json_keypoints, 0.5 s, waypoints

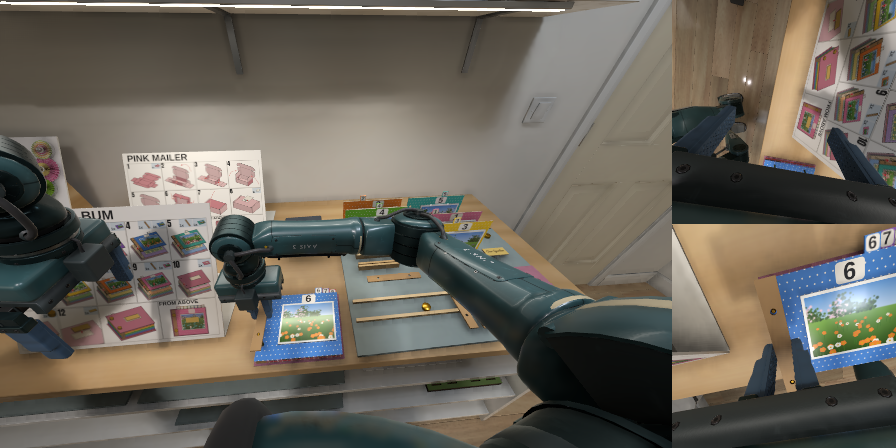R 418 29 69, 0 -1 -100, -27 -96 1, 19. L 401 233 222, 5 16 -99, 96 -27 0, 108. Base. Camera 111 -30 511, 75 -27 -61, -34 -94 0
{"right": {"points": [417.6, 29.7, 189.4, 423.0, 47.6, 69.3, 412.5, 10.1, 69.5]}, "left": {"points": [395.8, 214.1, 340.5, 463.1, 216.1, 222.4, 339.6, 250.2, 222.0]}, "base": [0.0, 0.0, 0.000]}

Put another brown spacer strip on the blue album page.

{"right": {"points": [418.3, 29.5, 175.6, 421.2, 38.3, 55.6, 415.8, 19.0, 55.7]}, "left": {"points": [395.7, 214.2, 340.8, 463.0, 216.2, 222.7, 339.6, 250.3, 222.3]}, "base": [0.1, 0.2, 0.000]}
